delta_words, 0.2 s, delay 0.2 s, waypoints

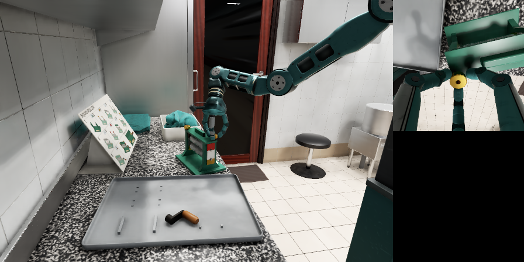R 74 348 942, 0 100 0, 26 0 97, 29, tips 0 -22 152, 21 12 152, -20 12 152. Base. Camera 1358, 0 33 94, 100 -1 0

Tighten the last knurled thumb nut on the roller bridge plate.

R right 1 tipaway 1 cw 22 close 19t500510495i486492493m513492493 B500500500
